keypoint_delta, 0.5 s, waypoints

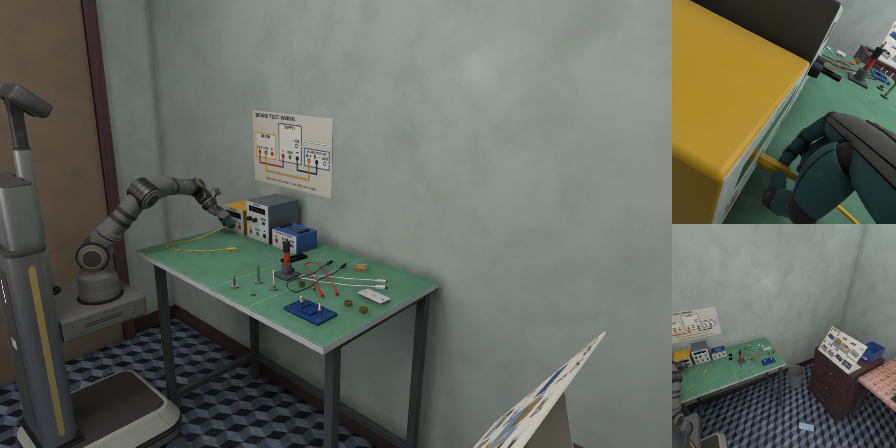R -425 629 1899, 27 93 26, 72 -1 -69, 0, tips 15 28 90, 16 45 91, 6 37 56. Base. Camera 649, 1 30 95, 100 -2 0

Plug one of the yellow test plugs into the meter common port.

R506499508500501500500501500t502514492i503487490m500501497 B500500500
